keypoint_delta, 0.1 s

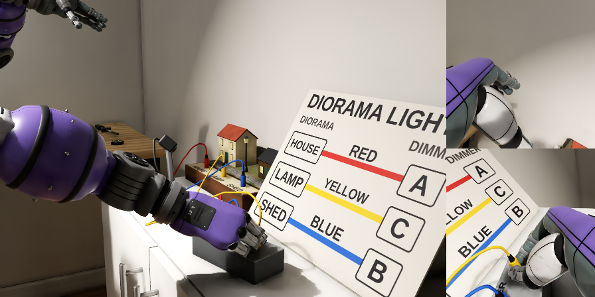R 50 297 692, 57 60 56, 70 0 -72, 0, tips 16 36 124, 16 56 125, 6 45 63, -11 43 56. L -352 -52 1299, 78 60 -17, -30 13 -94, 96, tips 15 12 123, 21 -106 124, 4 -106 125, -13 -107 122. Base. Camera 1159, 0 22 98, 100 0 0

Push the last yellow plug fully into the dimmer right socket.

R500508500500500500500500500t502525489i505476488m500500500r500500500 L501500500 B500500500
